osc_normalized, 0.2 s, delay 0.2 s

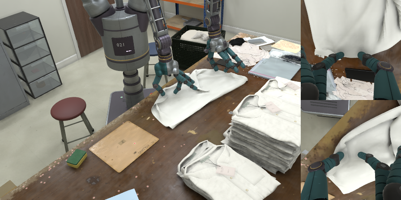R 512 293 800, 1 3 -100, -9 100 3, 53, tips 0 -42 232, 37 165 206, 0 40 235, -37 164 207. L 294 674 802, 19 16 -97, -75 -62 -25, 52, tips 0 41 232, 37 -164 206, 0 -39 234, -37 -164 207. Camera 1999 247 1851, -80 -4 -60, 2 99 -10

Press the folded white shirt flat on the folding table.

[-0.001, 0.005, 0.011, 0.000, 0.000, 0.000, 0.48, 0.000, 0.000, 0.000, 0.000, 0.000, 0.000, 0.000, 0.000, 0.000, 0.000, 0.000, 0.000, 0.000, 0.000, 0.000, 0.000, 0.000, 0.000, 0.46, 0.000, 0.000, 0.000, 0.000, 0.000, 0.000, 0.000, 0.000, 0.000, 0.000, 0.000, 0.000]
